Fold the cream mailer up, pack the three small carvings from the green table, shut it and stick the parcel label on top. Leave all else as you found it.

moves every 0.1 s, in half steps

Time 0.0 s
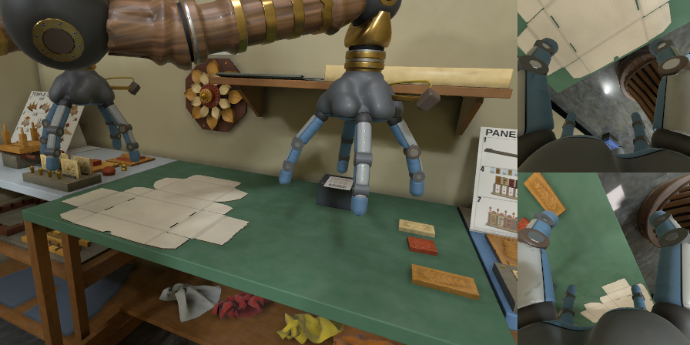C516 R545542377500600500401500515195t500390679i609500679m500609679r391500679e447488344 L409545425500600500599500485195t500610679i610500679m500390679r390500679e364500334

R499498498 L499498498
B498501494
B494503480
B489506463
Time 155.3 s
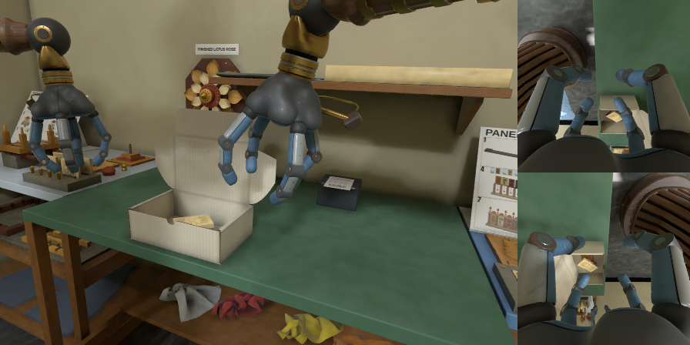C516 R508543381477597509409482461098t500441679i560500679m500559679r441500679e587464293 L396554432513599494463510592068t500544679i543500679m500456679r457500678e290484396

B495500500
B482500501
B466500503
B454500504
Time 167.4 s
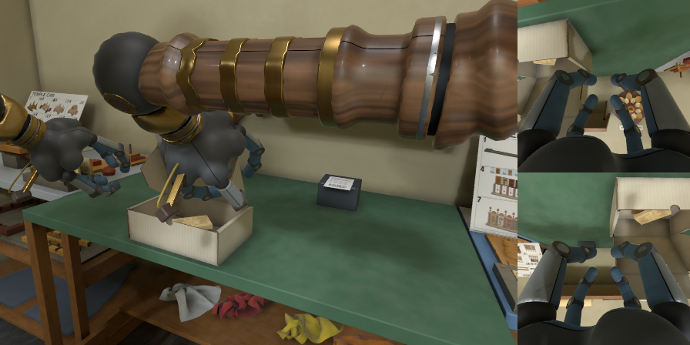C516 R495544384530564571454445570043t500468679i532500679m500531679r468500679e561493281 L420556423542560568415552507043t500532679i531500679m500469679r468500679e290503365

R521444491481502507500e522462504 L467502557489534518500e464384569
R512452508483502508500e513470520 L495508563488534520500
R506456516483500508500 L511510565488532520500
R503456519484500506500 L517510565489532518500
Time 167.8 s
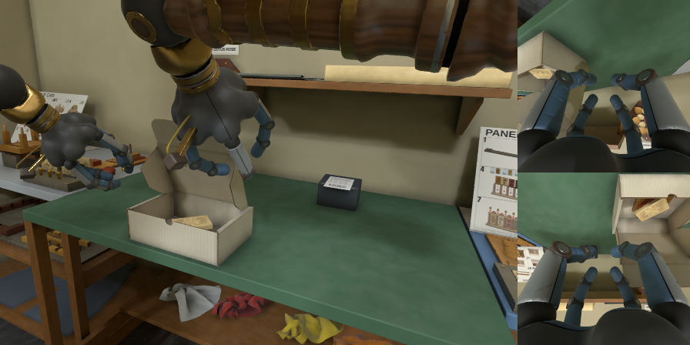C516 R497535385527573563457451576043t500468679i532500679m500531679r468500679e564486284 L419559434548570553412542523043t500532679i531500679m500469679r468500679e288477383

R503454519486500506500 L520510564489532518500
R501454519486500506500 L520510562488532520500
R503456519486502506500 L521510560488532520500e602366589
R503462518488502507500 L518508555489528516500m500499500e603388568
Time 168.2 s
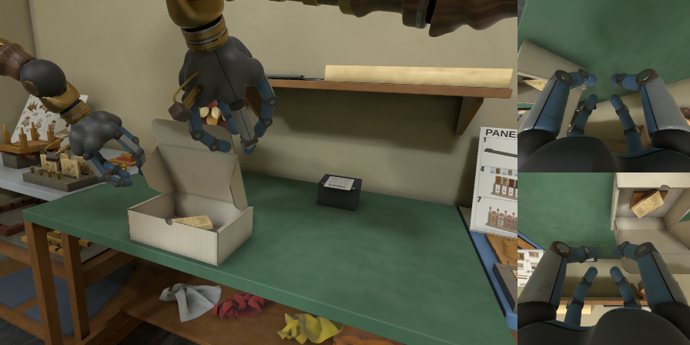C516 R497526390524581553459459581043t500468679i532500679m500531679r468500679e564481292 L423563448548580535415533541043t500532679i531500679m500469679r468500679e304449403

R502468515490500506500 L516508546492524514500
R501470513491500504500 L512506539492522512500
R500478508 L509504526493516509500
R501486504498500501500 L505500518496510507500e592438520
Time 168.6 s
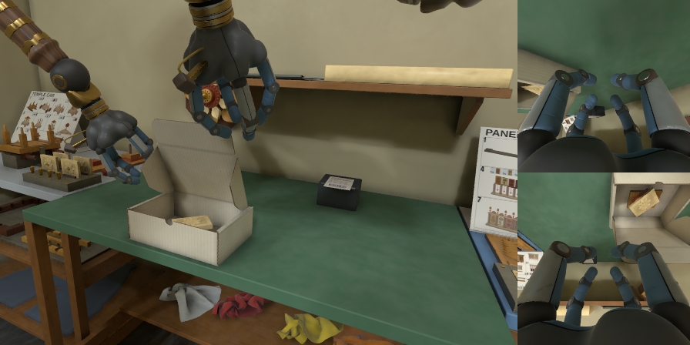C516 R497520393521585547461463584043t500468679i532500679m500531679r468500679e564477297 L427565457546586522420529553044t500532679i531500679m500468679r468500679e327428413

R501488502498500501500 L503500513498506506500e571460512
R499488504498500501500 L502500515498506506500e558474508
R499490504498500501500 L503502511498508506500e546488507
R499490504495500503500 L505502512498508506500e527506506
